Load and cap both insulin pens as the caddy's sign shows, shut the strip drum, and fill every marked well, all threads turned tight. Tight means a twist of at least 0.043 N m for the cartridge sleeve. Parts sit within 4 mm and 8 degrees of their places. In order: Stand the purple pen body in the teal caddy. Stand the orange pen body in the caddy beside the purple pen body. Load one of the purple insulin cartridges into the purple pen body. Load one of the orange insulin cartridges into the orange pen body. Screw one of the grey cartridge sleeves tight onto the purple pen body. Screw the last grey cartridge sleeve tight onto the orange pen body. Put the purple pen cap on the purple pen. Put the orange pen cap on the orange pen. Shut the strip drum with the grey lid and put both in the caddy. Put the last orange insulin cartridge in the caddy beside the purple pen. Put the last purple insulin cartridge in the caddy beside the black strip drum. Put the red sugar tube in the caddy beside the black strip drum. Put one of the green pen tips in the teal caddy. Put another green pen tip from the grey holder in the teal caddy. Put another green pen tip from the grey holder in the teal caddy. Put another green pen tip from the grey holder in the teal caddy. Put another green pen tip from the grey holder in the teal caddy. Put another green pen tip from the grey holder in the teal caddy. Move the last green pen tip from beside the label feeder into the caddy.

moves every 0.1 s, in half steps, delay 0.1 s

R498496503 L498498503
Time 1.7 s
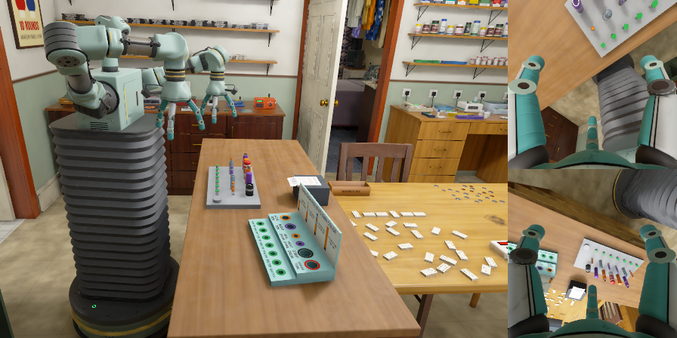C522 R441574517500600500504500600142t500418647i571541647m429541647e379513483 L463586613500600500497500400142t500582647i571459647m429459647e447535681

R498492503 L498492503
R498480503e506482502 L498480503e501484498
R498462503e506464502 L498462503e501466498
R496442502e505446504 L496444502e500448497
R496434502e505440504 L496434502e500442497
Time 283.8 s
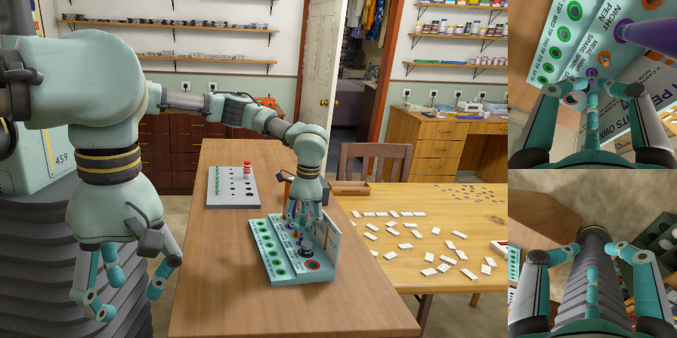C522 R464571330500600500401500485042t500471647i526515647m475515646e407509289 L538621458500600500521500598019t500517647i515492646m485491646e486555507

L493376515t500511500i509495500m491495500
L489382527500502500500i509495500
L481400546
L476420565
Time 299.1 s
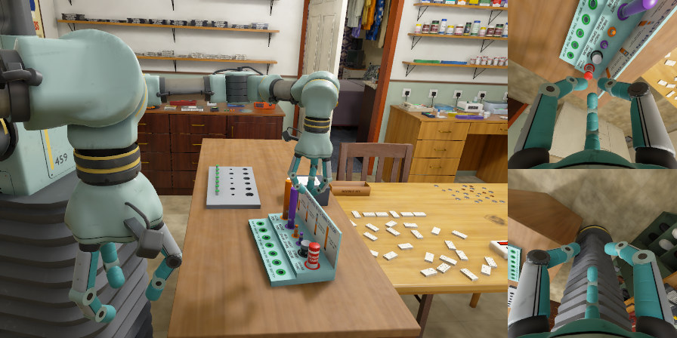C522 R464571330500600500401500485042t500471647i526515647m475515646e407510289 L535587451499600497530503595022t500519645i516491645m484491645e487536508

L439486628500498500500
L439494628
L439500625502498501500
L439510625
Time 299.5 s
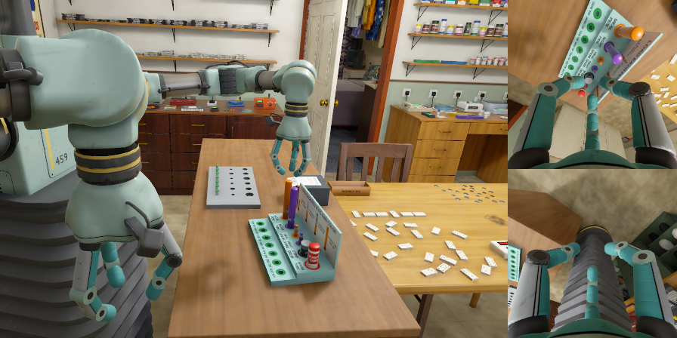C522 R464571330500600500401500485042t500471647i526515647m475515646e407510289 L525585473499600497529503596027t500521646i519489647m481489646e476535529

L439518625502496501500
L440526624
L440530624
L441534622
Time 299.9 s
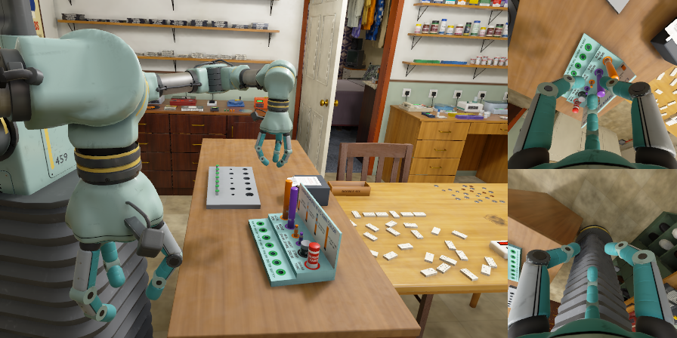C522 R464571330500600500401500485042t500471647i526515647m475515646e407510289 L515589494499600498527502596027t500521646i519489647m481489646e462538546

L441536622501498498500
L441536622
L440534621
L440534621502498501500
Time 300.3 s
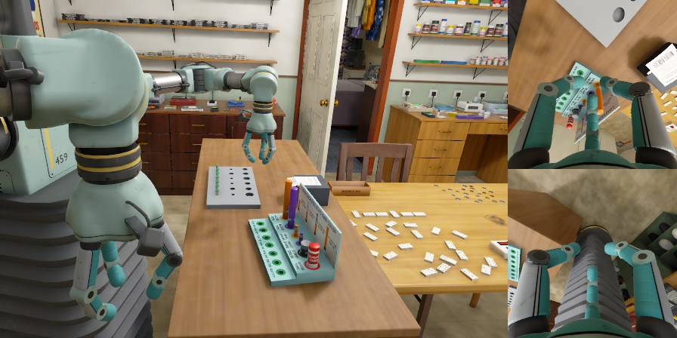C522 R464571331500600500401500485042t500471647i526515647m475515646e407510289 L505595516500600498526502596027t500521646i519489647m481489646e445541558

L441536619
L443536620502496501500
L443536620
L441536622
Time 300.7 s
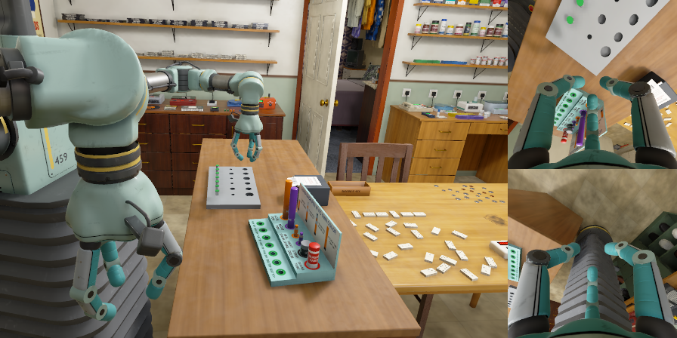C522 R464571331500600500401500485042t500471647i526515647m475515646e407510289 L495602537499600499525502597027t500521646i519489647m481489646e428541565

L440536621
L440536621501498498500
L441534619
L441534619
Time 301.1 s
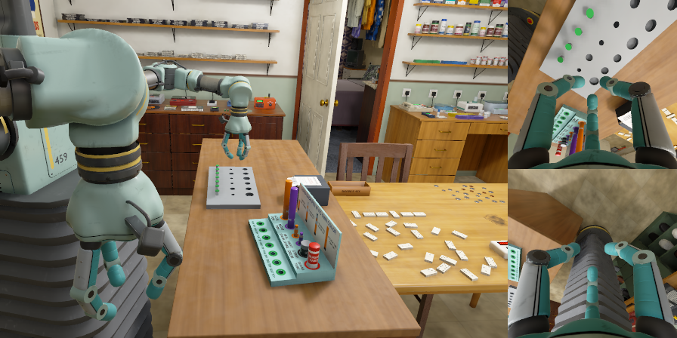C522 R464571331500600500401500485042t500471647i526515647m475515646e407510289 L485609558499600499524502597027t500521646i519489647m481489646e415540569

L441536619503498500500
L441538619e465502505
L442540618503496500500e473504504
L446548610e486508502
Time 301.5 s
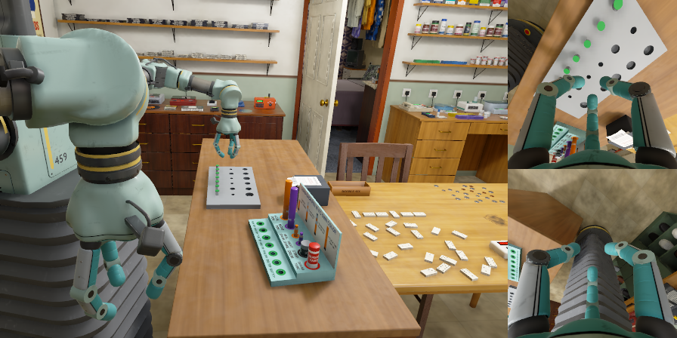C522 R464571331500600500401500485042t500471647i526515647m475515646e407510289 L476616579499600499523501597027t500521646i519489647m481489646e407540569

L450554601e502506501
L458558584e514508501
L467556568e521510496
L475548544e524510496
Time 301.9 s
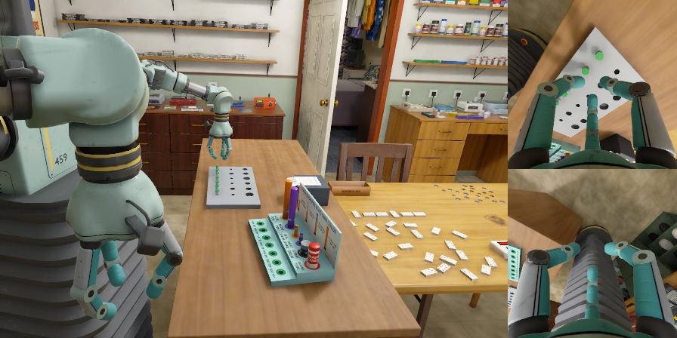C522 R464571331500600500401500485042t500471647i526515647m475515646e407510289 L468626596499600499522501598027t500521646i519489647m481489646e408541569

L483538528e521508496
L490522513e515506497
Le508506499
hold
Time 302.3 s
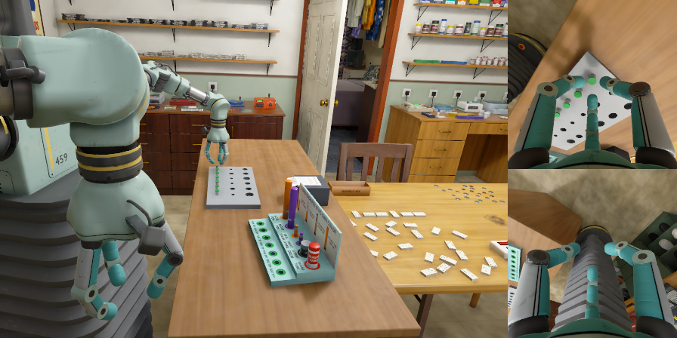C522 R464571331500600500401500485042t500471647i526515647m475515646e407510289 L465632601499600500522500598027t500521646i519489647m481489646e411542569

hold
L497496498500498500500
hold
hold
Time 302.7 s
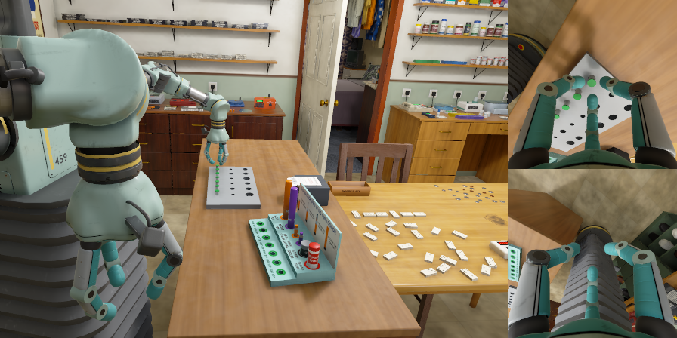C522 R464571331500600500401500485042t500471647i526515647m475515646e407510289 L465632601499600500521500598027t500521646i519489647m481489646e411542569

L498498499
hold
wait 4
L498496496
L498496493
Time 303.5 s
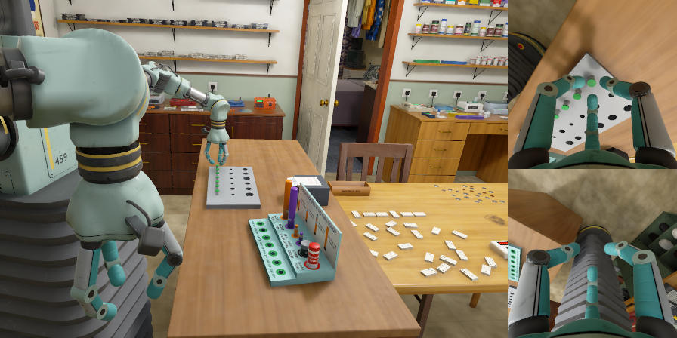C522 R464571331500600500401500485042t500471647i526515647m475515646e407510289 L465633601499600500521500598027t500521646i519489647m481489646e411542569

L498496493
hold
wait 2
L497504498
L497512498501500498500
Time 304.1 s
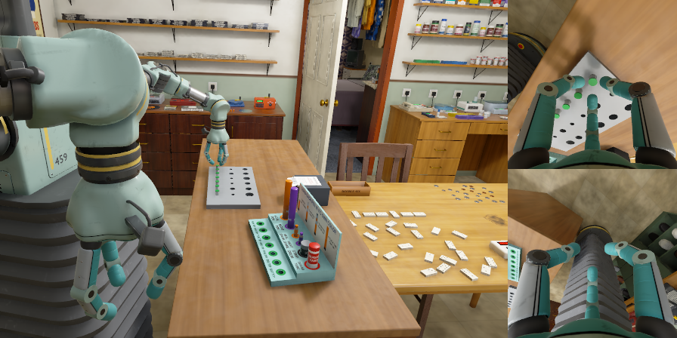C522 R464571331500600500401500485042t500471647i526515647m475515646e407510289 L465633601499600500521500598027t500521646i519489647m481489646e410542569

L497518498
L497518500t500497500i496502500m503502500
L498518499t500492500i493504500m507504500
L497518500t500497499i495503498m505503498
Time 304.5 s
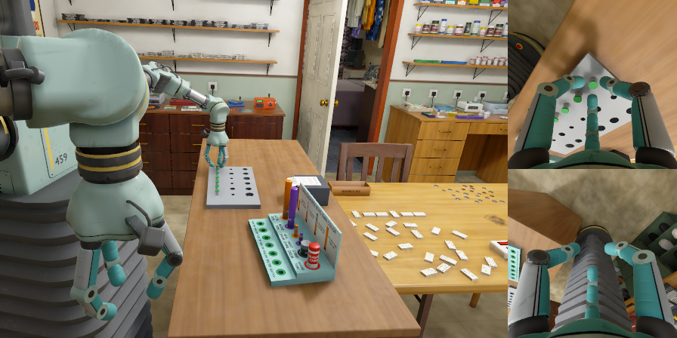C522 R464571331500600500401500485042t500471647i526515647m475515646e407510289 L465636601500600500521500598024t500520646i517490647m482490647e412543569

L497512498t500498500i498502500m502501500
Lt500496500i496502500m504502500
Lt500497501i497501501m502501501
Lt500496500i496502500m504502500
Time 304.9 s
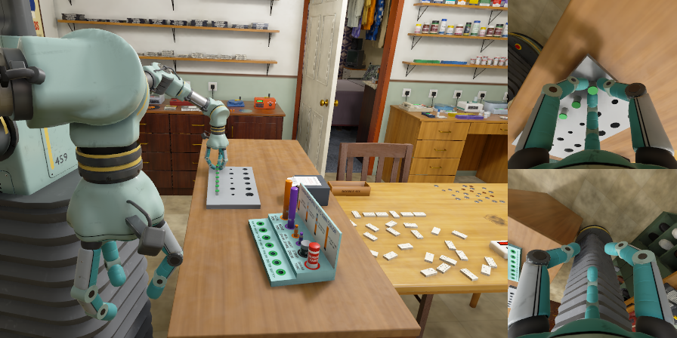C522 R464571331500600500401500485042t500471647i526515647m475515646e407510289 L465638601500600500521500598013t500515646i512493646m487493646e413543569

Lt500499499i498501499m502501499
Lt500496497i494503496m506504496
Lt500493496i490506494m510506494
L498494499
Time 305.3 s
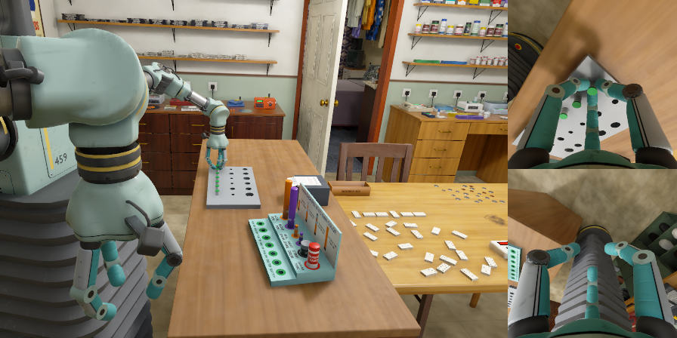C522 R464571331500600500401500485042t500471647i526515647m475515646e407510289 L465638601500600500521500598010t500514646i511494646m489494646e413543569

L498482499t500493497
L497464498
L499442494i492505495
L500424490
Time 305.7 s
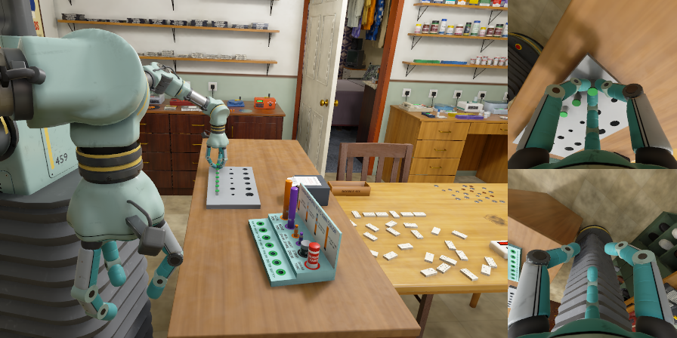C522 R464571331500600500401500485042t500471647i526515647m475515646e407510289 L465636601500600500521500598009t500513646i510494646m489494646e412543569

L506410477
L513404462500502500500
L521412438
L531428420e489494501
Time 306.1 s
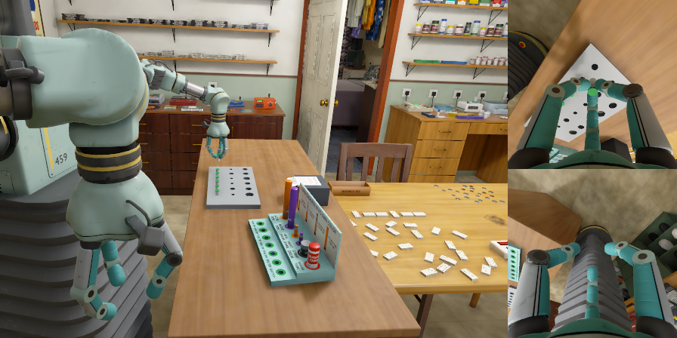C522 R464571331500600500401500485042t500471647i526515647m475515646e407510289 L467621596500600500522500598009t500513646i510494645m489494646e404539570

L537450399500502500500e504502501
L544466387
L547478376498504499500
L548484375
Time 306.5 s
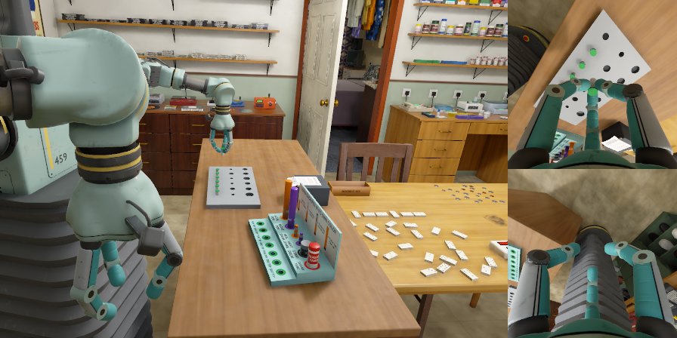C522 R464571331500600500401500485042t500471647i526515647m475515646e407510289 L474612579500600501523499597009t500513646i510494645m489494646e406539569

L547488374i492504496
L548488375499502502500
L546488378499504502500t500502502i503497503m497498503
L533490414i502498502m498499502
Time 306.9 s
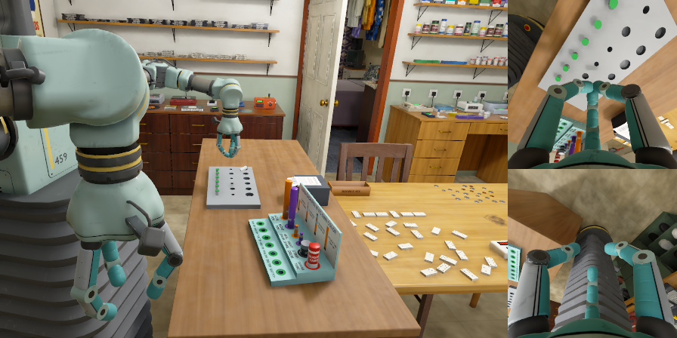C522 R464571331500600500401500485042t500471647i526515647m475515646e407510289 L482610558500600500524500597000t500509644i506497643m493497643e415540568

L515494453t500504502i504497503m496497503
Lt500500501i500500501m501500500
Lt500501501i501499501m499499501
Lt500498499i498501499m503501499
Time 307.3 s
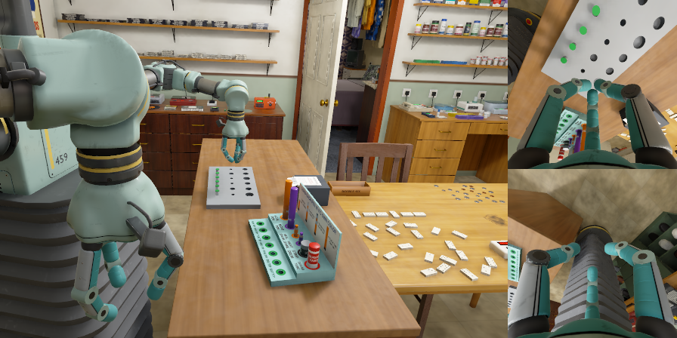C522 R464571331500600500401500485042t500471647i526515647m475515646e407510289 L486610549500600500525500597006t500512646i509495646m491495646e418541568

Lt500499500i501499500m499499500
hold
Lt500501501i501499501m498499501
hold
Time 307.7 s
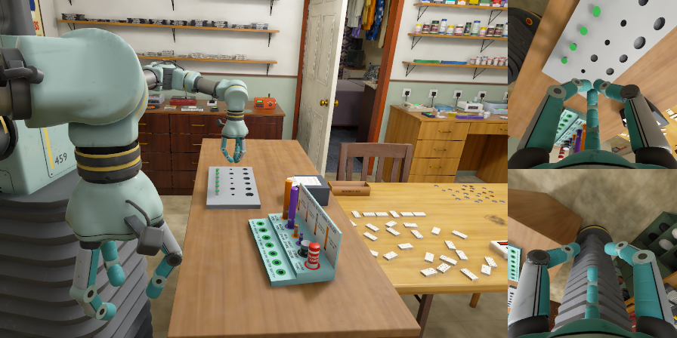C522 R464571331500600500401500485042t500471647i526515647m475515646e407510289 L485610549500600500525500597006t500511646i509494646m491495646e418541568

L495498503t500508500i506497500m493496500
L489502514t500511500i509495500m491495500
L481506531t500509500
L473512550500498500500
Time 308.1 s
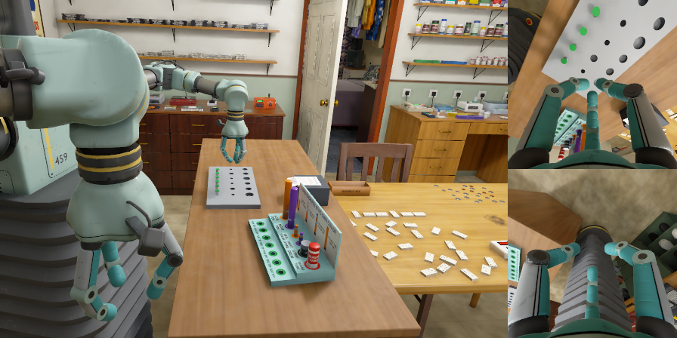C522 R464571331500600500401500485042t500471647i526515647m475515646e407510289 L485610551500600500526500597021t500519647i515491646m484491646e417540568

L464516568
L455524589500496500500
L448528601
L445530607501496498500
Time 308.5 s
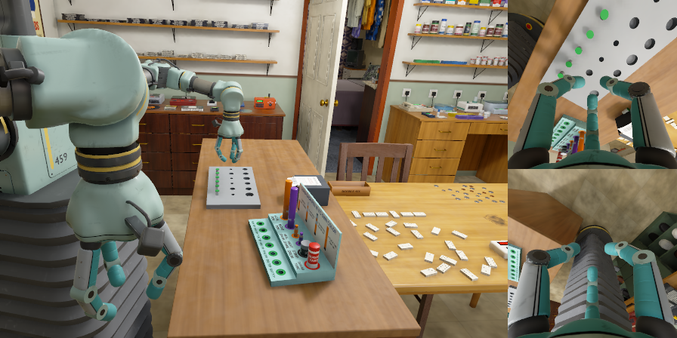C522 R464571331500600500401500485042t500471647i526515647m475515646e407510289 L479614563500600499524501597027t500522647i519489647m481489647e409539569

L447534606501496498500
L451544597
L457554583500496500500
L465556567
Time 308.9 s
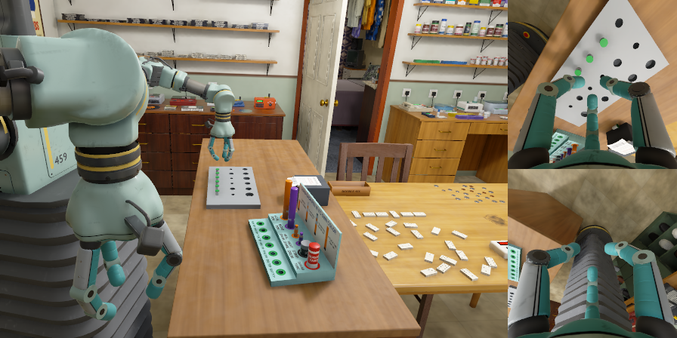C522 R464571331500600500401500485042t500471647i526515647m475515646e407510289 L471620579500600500522500597027t500522647i519489647m481489647e405538569

L474552549
L484544530
L490534515
L493518505
